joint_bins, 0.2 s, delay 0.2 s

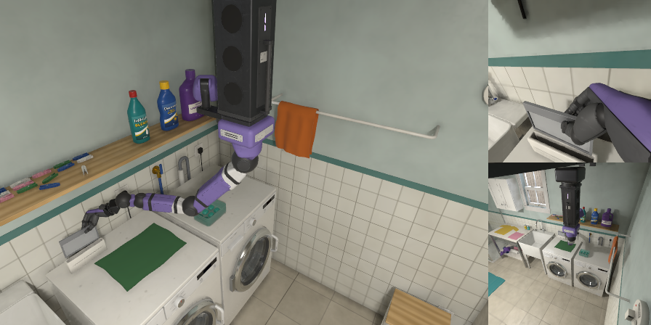R joints -29 37 65 -18 -43 60, 605 465 1018, 0 71 -70, 100 6 6, 3, tips 15 39 121, 20 58 121, 4 56 122, -12 55 118, -27 55 107. Torso joints 588. Base. Camera -622 898 2027, 49 -70 -51, -82 -57 0

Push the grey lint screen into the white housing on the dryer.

128 129 127 128 129 128 0 128 128 128 128 128 128 128 128 128 128 128 128 128 128 128 128 128 128 128
